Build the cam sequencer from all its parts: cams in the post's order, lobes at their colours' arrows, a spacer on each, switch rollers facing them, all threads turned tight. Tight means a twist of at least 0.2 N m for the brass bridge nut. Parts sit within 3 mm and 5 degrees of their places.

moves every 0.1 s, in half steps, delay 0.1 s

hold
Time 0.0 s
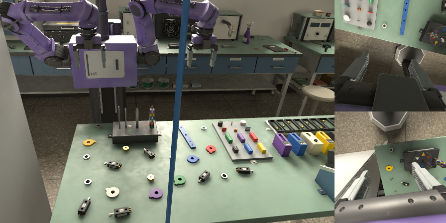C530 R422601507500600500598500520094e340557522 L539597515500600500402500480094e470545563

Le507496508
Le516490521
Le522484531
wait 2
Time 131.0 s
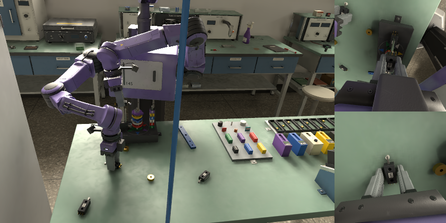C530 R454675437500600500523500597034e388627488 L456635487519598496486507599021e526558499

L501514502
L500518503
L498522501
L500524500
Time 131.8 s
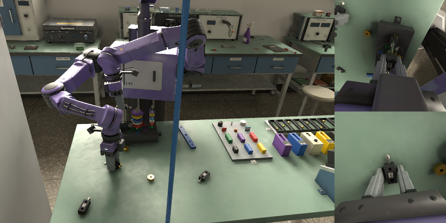C530 R454675437500600500523500597034e388627488 L456640487519598496485507599021e525559498

hold
L501532502507500508500
L501562502511500512500e518536460
L501590502512500514500
L500598500
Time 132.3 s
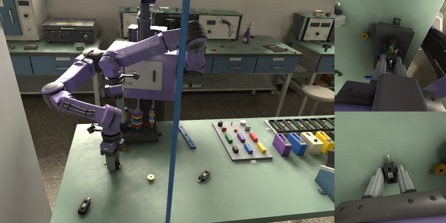C530 R454675437500600500523500597034e388627488 L456646488515599499485503599021e526563494

L500578500
L500552500
L500528500
hold
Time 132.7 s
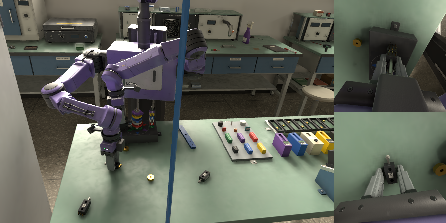C530 R454675437500600500523500597034e388627488 L456656487513599501485501599021e525567491

hold
hold
hold
R500500500500500500467 L501502502499500498512
hold
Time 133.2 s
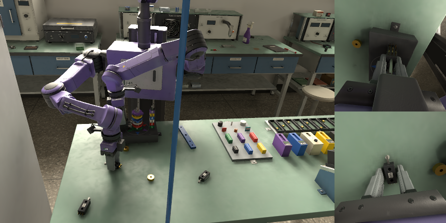C530 R454675437500600500523500597034e388627488 L456657487513599501485501599024e525567491

hold
hold
L500500500
hold
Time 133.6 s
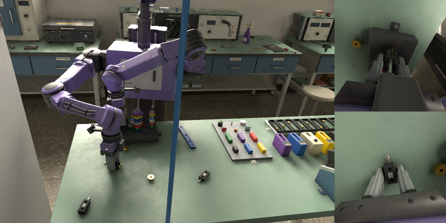C530 R454675437500600500523500597021e388627488 L456657488513599501485501599033e525567491

hold
hold
L500496500
L500490500
L500470500
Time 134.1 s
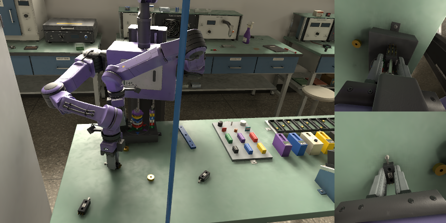C530 R454675437500600500523500597021e388627488 L456657487513599501485501599033e525567491

L500440500e517482514
L500408500e524472521
L500384500
R500496500 L507390496
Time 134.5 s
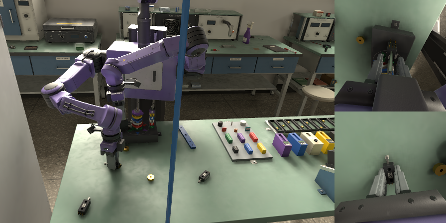C530 R454675437500600500523500597021e388627488 L456645487513599500485502599033e528563494

R500490500 L516418488
R501470504500496500500 L542452472500496500500
R502442511500486500500 L572482448501492502500e571502496
R501422520501464502500 L603502426501484502500e597514490
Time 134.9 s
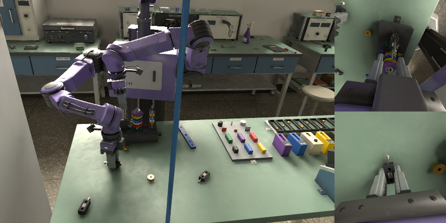C530 R454671438500600500521500598021e387625488 L461635484513599501484502599033e534560497

R502418527501438502500 L624514411501476504500e614524491
R502424533503412503500 L636522403500470506500e619528497
R502436536503396503500 L639528400500466506500e619532502
R502442538503388503500 L639532400497464505500e612536506
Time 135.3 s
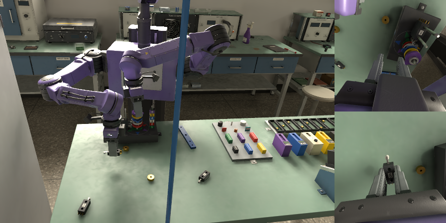C530 R454659442499600500482499598021e385616487 L480638470509600502470500595033e552564496

R501450541501386502500 L640538402497462505500e604542510
R501452541501384502500 L640542402497462505500e596546512
R501456544500382503500 L640544402497460505500e587550512
R503456546500382503500 L639548400497462505500
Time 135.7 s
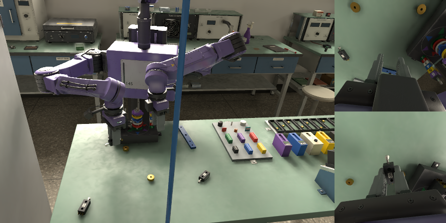C530 R455652448498600500429499570021e383608488 L502644455505600503452500588033e568570497

R502460548500382503500 L639552400495462504500
R502460548500382503500 L637558402495462504500
R501462550500382503500 L636564403495462504500e548554503
R501464550500384503500 L628576407495464504500e540558497
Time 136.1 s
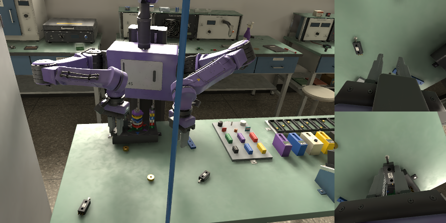C530 R455645456497600497401498515021e380601490 L522652440502600502435499576033e577578499

R502464551498384501500 L622588412495470504500e530562489
R504466553498384501500 L601592427496478501500e519558486
R502468554498382501500 L572586448496486501500
R502470557498382501500 L542566469
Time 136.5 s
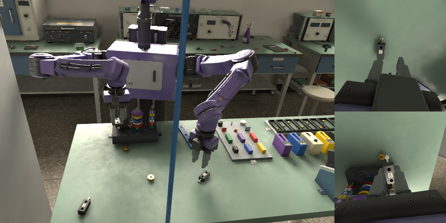C530 R455640464498600495411496455021e377595493 L539665429500600501425499567033e581587497

R502472557497382500500 L519540486
R502474557497382500500e479484518 L508518493
R502474557497384500500e479486518
R501476562497386500500e479488518
